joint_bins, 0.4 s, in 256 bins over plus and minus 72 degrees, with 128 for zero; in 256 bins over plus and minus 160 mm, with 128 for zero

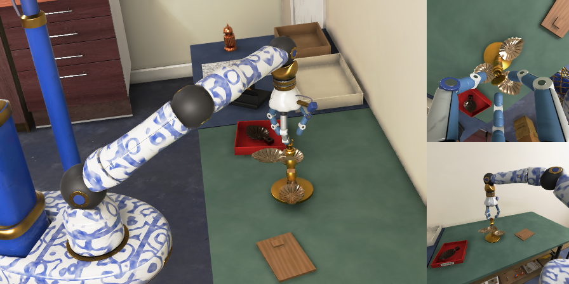R joints -13 55 65 64 132 -86 37, 480 389 197, 1 1 -100, -86 -51 -1, 45, tips 0 -32 146, 27 13 146, -25 16 146. Torso joints 516. Base. Camera 806 -1113 1159, -29 80 -53, 96 28 -10

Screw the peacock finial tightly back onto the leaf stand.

159 103 144 172 132 157 139 143 128 120 128 134 132 128 121 132 128 128 128 128 128
